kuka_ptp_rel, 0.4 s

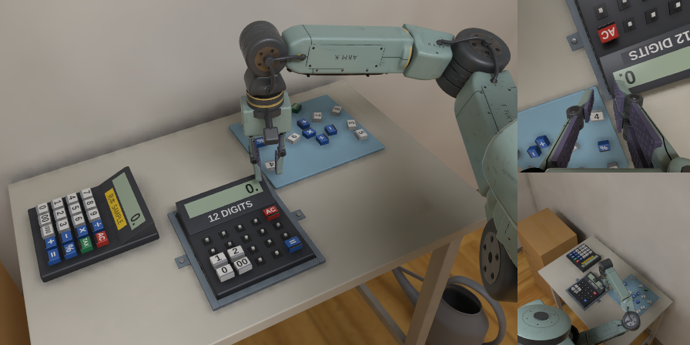R joints 30 102 -77 106 -74 99 -84, 646 197 891, 0 0 -100, 29 96 0, 27. Torso joints 569. Base. Camera -9 459 1510, 70 -26 -67, -38 -92 -4

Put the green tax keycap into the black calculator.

PTP_REL {A1 2.96, A2 -0.23, A3 -2.86, A4 -15.32, A5 -3.33, A6 0.91, A7 -4.18}
